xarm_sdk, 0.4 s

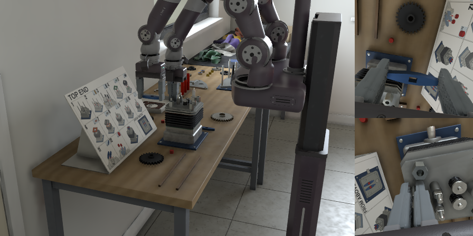R 392 41 168, 0 0 -100, -100 0 0, 8. L 417 204 222, -1 0 -100, 100 0 -1, 71. Base. Camera -159 1514 694, 32 -88 -36, -94 -34 0
right.set_servo_cartesian([392.4, 41.3, 168.3, 179.7, 0.0, -89.8])
right.set_gripper_position(75)
left.set_servo_cartesian([416.7, 204.2, 222.4, -179.4, -0.2, 90.3])
left.set_gripper_position(639)
base.move(0.0, 0.0, 0.0)

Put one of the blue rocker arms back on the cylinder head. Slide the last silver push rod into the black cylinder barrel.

right.set_servo_cartesian([392.6, 41.4, 174.2, 179.7, 0.0, -89.9])
right.set_gripper_position(144)
left.set_servo_cartesian([417.2, 204.4, 222.4, -179.4, -0.2, 90.3])
left.set_gripper_position(549)
base.move(0.1, 0.1, 0.0)
